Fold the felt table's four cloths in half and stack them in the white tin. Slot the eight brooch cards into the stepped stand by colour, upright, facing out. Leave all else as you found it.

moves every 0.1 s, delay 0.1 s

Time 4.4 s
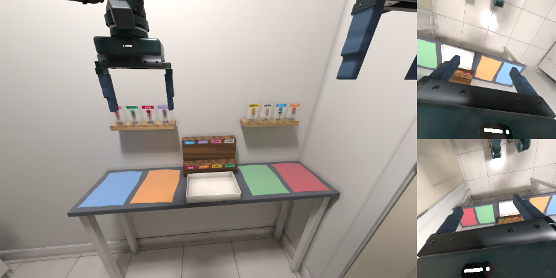C523 R561500303499600500401499486110e594481246 L462516329501600500401501487110e428483265 E492523

hold
R500497500 L500497500
R500491500e500491500 L500491500e500491500
R500483500e500482500 L500483500e500482500
R500476500e499478500 L500476500e501478500
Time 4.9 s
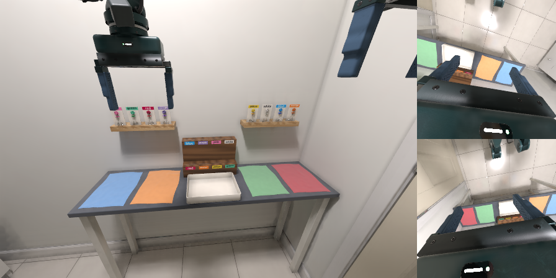C523 R561500303500600500401499486110e593482246 L462516329501600500401501487110e428485265 E492523

R500475500e498478501 L500475500e502479501
R500477500e499479501 L500477500e501480501
R500480500e500480500 L500480500e500480500
R500483500e501481500 L500482500e499480500
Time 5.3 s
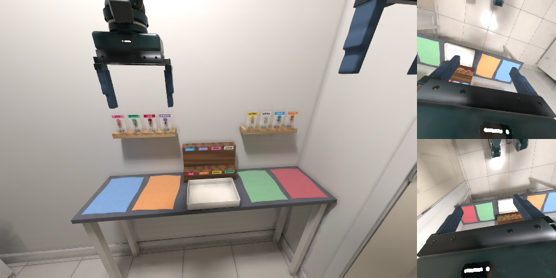C523 R561499303499600500401499487110e593482246 L462514329501600500401501487110e428484266 E492523

R500489500e503483499 L500489500e497482499
hold
L500500500
hold
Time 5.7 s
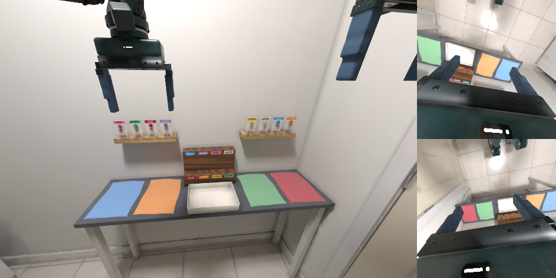C523 R561501303499600500401499486110e594481246 L462517329501600500401501487110e428483265 E492523

hold
hold
hold
L501500500500499499500
L503500500500498498500
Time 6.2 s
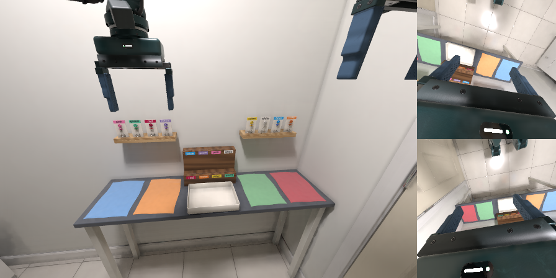C523 R561500303499600500401499486110e594481246 L462516329501600500401501487110e428483265 E492523

L505499499499497497500
L507499499499495495500
L509499499499494493500
L511498499498492492500
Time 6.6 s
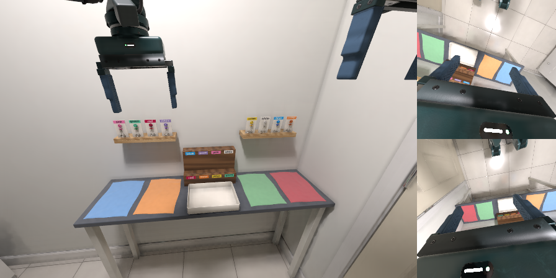C523 R561500303499600500401499487110e594481246 L465516329507600499402507481110e427484265 E492523

L513496498497491491500e494505505
L515495498496490489500e492506506
L516494497495488488500e492505504
L517492496494487487500e492505504
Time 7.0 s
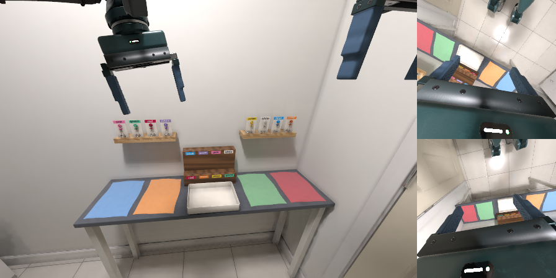C523 R561500303499600500401499487110e594481246 L471514328522597496408520466110e425485267 E492523

L518489495492486485500e491506504
L518486495490485484500e490506505
L518483495488484484500e490507506
L518480494485483483500e489508506
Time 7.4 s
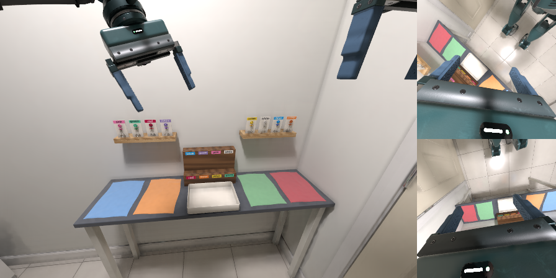C523 R561500303499600500401499486110e594481246 L479509326545589491424532443110e421488269 E492523

L518477494482483481500e488509506
L518474493480484480500e488510506
L517471494477484480500e487512506
L516467495473484479500e487513507
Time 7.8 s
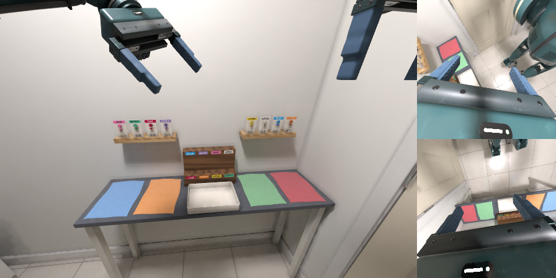C523 R561500303499600500401499487110e594481246 L486498323571568483452530418110e416491272 E492523

L516463497469485477500e485515508
L517461500464486474500e484519510
L518460506460487472500e484523512
L517465513460489473500e486524512
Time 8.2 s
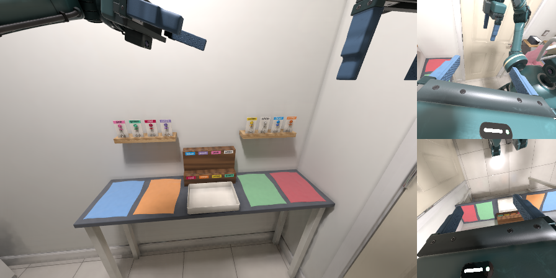C523 R561500303499600500401499487110e594481246 L494481322594527477478495403110e410498275 E492523

L516475518463490476500e488523511
L515484521466490478500e489524511
L514492524467491481500e491524510
L511500526467491483500e492523510
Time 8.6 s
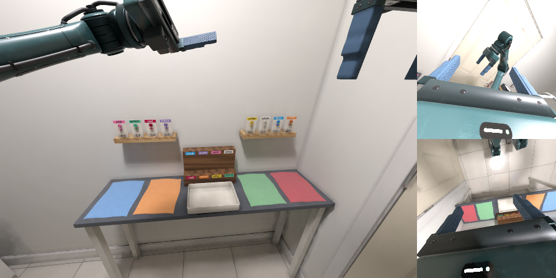C523 R561500303499600500401499487110e594481246 L500471331598482490482449416110e405508280 E492523

L509507527466491485500e491523508
L506514527465491487500e492523507
L503521527464490489500e492524506
L501528527464490491500
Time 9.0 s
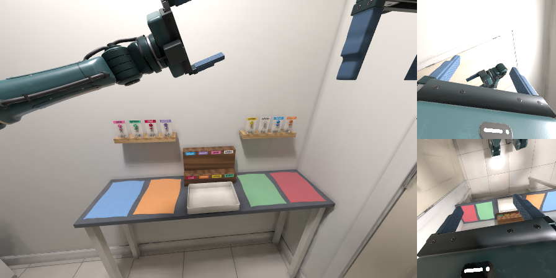C523 R561500303499600500401499487110e594481246 L504476343591463518477417450110e402518284 E492523

L498537526464490492500
L495547525464489494500
L491556523465489497500
L488564520466488500500
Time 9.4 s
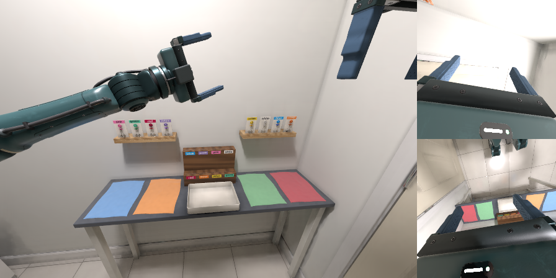C523 R561500303499600500401499487110e594481246 L503494354582474550471404497110e398529286 E492523

L484572516467487502500e490525498
L480580511467486505500e491528498
L476585505468486508500e488525494
L473586497469487509500e489524493
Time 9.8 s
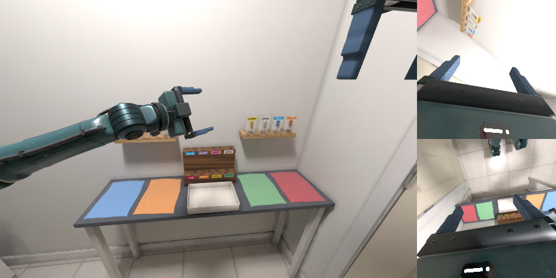C523 R561500303499600500401499486110e594481246 L495527359570509571472412539110e394540285 E492523

L470588489469488511500e490522492
L468586481470490513500e489520490
L468581474472491514500e490518490
L468576467474492515500e490518489
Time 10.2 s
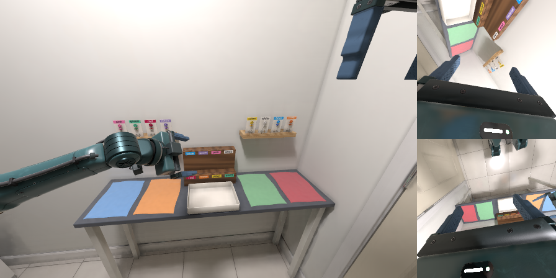C523 R561500303499600500401499487110e594481246 L481565353553552567476433570110e388550281 E492523

L467569462475493515500e493517490
L468561459476495515500e492516489
L470552457477496514500e493513490
L472544457479497513500e494513490
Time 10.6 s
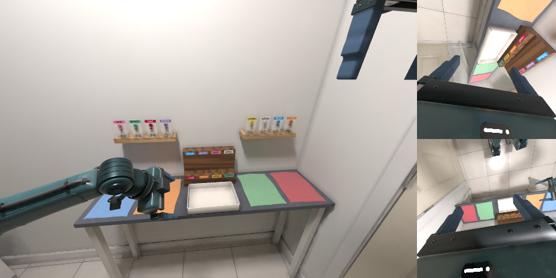C523 R561500303499600500401499486110e594481246 L467594335532583546481458589110e384558276 E492523

L474537458481498513500e494510491
L475530460483499512500e495510491
L478524463485500510500e497510492
L480519467487500509500e497506493
